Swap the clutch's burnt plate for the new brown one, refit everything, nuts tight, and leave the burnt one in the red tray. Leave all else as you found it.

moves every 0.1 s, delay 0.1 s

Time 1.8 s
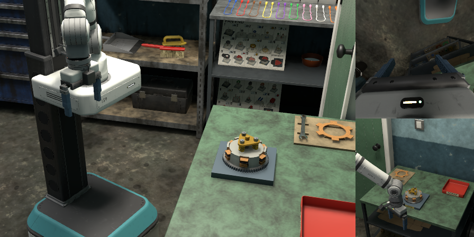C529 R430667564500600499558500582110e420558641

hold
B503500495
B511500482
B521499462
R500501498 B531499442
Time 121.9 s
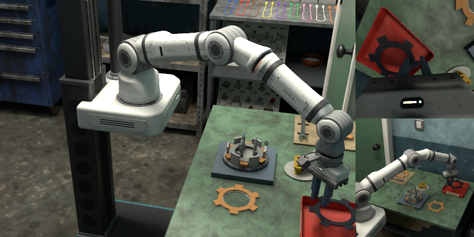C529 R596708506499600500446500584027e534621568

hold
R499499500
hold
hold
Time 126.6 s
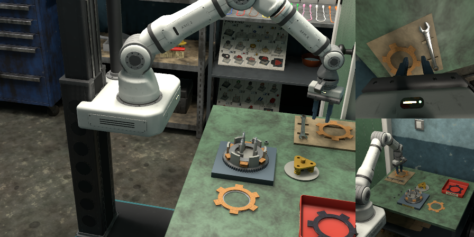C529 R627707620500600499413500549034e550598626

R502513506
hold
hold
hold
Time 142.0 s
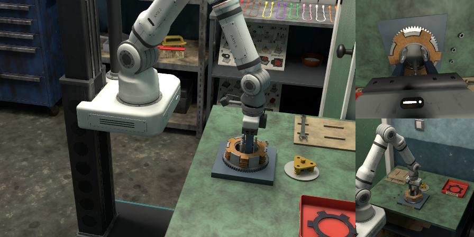C529 R557707569500600500524500597048e514572600

R500502500
hold
hold
R500501500500501500490
R500501500500501500490
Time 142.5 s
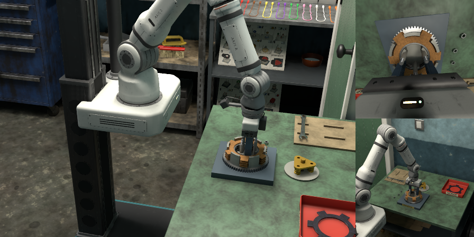C529 R557708569500600500524500597048e515573599

R500501500500500500490
hold
hold
hold
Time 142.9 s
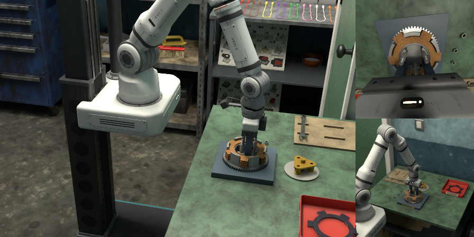C529 R557709569500600500524500597038e515573599

R500496500
R500489500
R500479500500500500503
R500469500
R500468500
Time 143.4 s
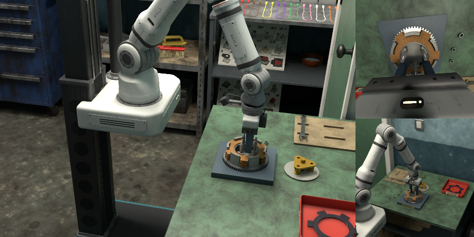C529 R557705569500600500524500597038e513571601

R500474500
R500484500
hold
hold
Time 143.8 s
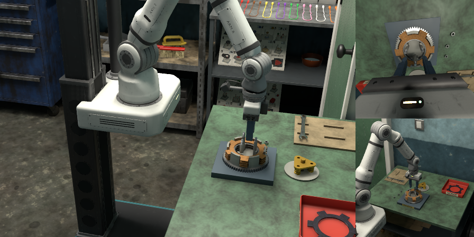C529 R557694569500600500524500597041e507566605

R500500500
hold
R503498499500500500540
R509494498500500500540
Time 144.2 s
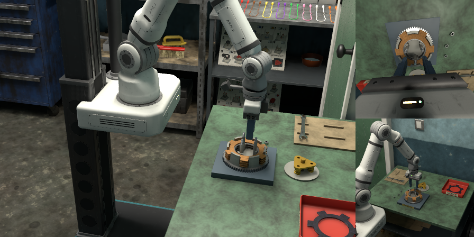C529 R557693570500600500524500597041e507566605

R522493495500500500540
R539496492500500500540
R552500489500500500540
R557501488500500500540
